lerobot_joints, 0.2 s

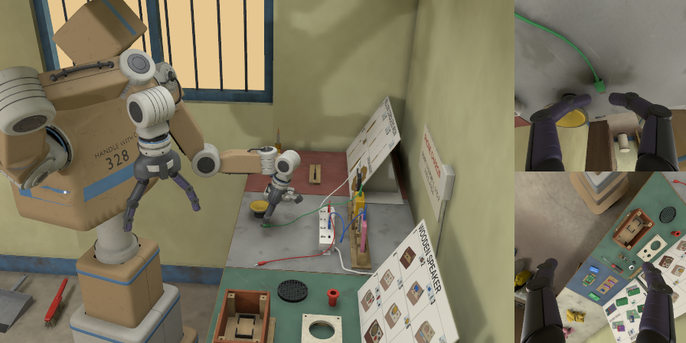R joints 145 31 -115 107 -84 45 107, 341 -261 1251, 0 0 -100, 64 77 0, 126, tips 0 -74 146, 0 74 147. L joints 21 4 28 74 -34 -113 101, 332 392 833, -28 -2 -96, 7 -100 0, 23, tips 0 20 130, 0 -20 131. Torso joints 613. Base. Camera 858 -1056 1854, -32 82 -48, 93 36 -1
{"right_j1.pos": 144.7, "right_j2.pos": 31.3, "right_j3.pos": -115.5, "right_j4.pos": 106.8, "right_j5.pos": -83.8, "right_j6.pos": 44.6, "right_j7.pos": 107.3, "right_grip.pos": 100, "right_thumb_x.pos": 0.0, "right_thumb_y.pos": -74.4, "right_thumb_z.pos": 146.1, "right_index_x.pos": 0.0, "right_index_y.pos": 73.7, "right_index_z.pos": 146.7, "left_j1.pos": 21.2, "left_j2.pos": 3.9, "left_j3.pos": 27.9, "left_j4.pos": 74.0, "left_j5.pos": -33.9, "left_j6.pos": -113.0, "left_j7.pos": 100.7, "left_grip.pos": 18, "left_thumb_x.pos": 0.0, "left_thumb_y.pos": 19.9, "left_thumb_z.pos": 130.3, "left_index_x.pos": 0.0, "left_index_y.pos": -19.9, "left_index_z.pos": 130.9, "t1.pos": 612.9, "forward.pos": 0.0, "left.pos": 0.0, "turn_left.pos": 0.0}

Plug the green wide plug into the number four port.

{"right_j1.pos": 144.7, "right_j2.pos": 31.3, "right_j3.pos": -115.5, "right_j4.pos": 106.8, "right_j5.pos": -83.8, "right_j6.pos": 44.6, "right_j7.pos": 107.3, "right_grip.pos": 100, "right_thumb_x.pos": 0.0, "right_thumb_y.pos": -74.4, "right_thumb_z.pos": 146.1, "right_index_x.pos": 0.0, "right_index_y.pos": 73.6, "right_index_z.pos": 146.8, "left_j1.pos": 24.3, "left_j2.pos": 7.3, "left_j3.pos": 23.6, "left_j4.pos": 63.1, "left_j5.pos": -32.2, "left_j6.pos": -109.4, "left_j7.pos": 101.8, "left_grip.pos": 19, "left_thumb_x.pos": 0.0, "left_thumb_y.pos": 19.8, "left_thumb_z.pos": 130.3, "left_index_x.pos": 0.0, "left_index_y.pos": -20.2, "left_index_z.pos": 130.6, "t1.pos": 612.9, "forward.pos": 0.1, "left.pos": 0.0, "turn_left.pos": 0.0}
